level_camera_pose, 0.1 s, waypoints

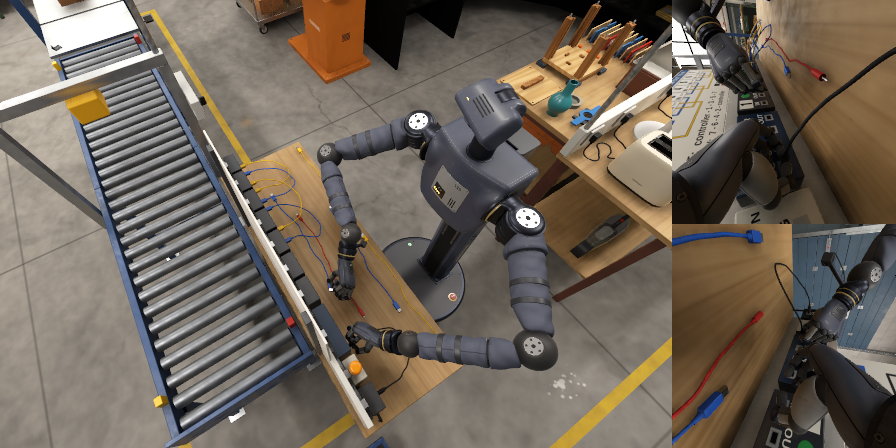R -34 1141 367, -65 64 -40, 52 0 -85, 12, tips 17 28 106, 18 66 108, 6 43 74, -10 40 66, -21 39 60. L 21 1144 192, -66 65 -38, 50 0 -87, 2, tips 20 -34 107, 19 -57 108, 7 -45 63, -10 -43 56, -22 -41 51. Base. Camera 1227, -2 87 49, 100 2 0
R492785342435564460552500415012t500500500i500500500m500500500r500500500l500500500 L505786298434565462550500413002t500500500i500500500m500500500r500500500l500500500 B500500500

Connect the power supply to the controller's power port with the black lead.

R492785342435565460552500415012i499500500m500500499 L506786298435565462550500414000t501475483i505523483r500500501l501500501
